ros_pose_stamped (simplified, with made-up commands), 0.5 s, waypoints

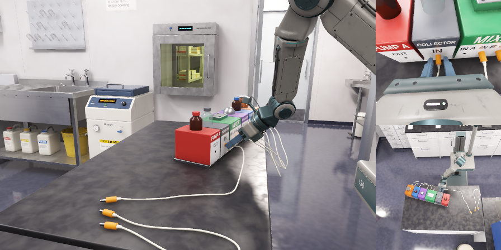R 531 -261 908, 71 -18 -68, -25 -97 0, 26. Base. Camera 450 669 1203, 24 -94 -24, -97 -25 1
pose: {position: {x: 0.5305, y: -0.2615, z: 0.9076}, orientation: {x: 0.911, y: -0.113, z: 0.394, w: 0.051}}
gripper: {position: 0.0261}
base: {forward: 0.0000, left: 0.0000, turn_left: 0.000}

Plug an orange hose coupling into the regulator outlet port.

pose: {position: {x: 0.5216, y: -0.2575, z: 0.9150}, orientation: {x: 0.912, y: -0.111, z: 0.391, w: 0.048}}
gripper: {position: 0.0264}
base: {forward: 0.0007, left: 0.0000, turn_left: 0.000}
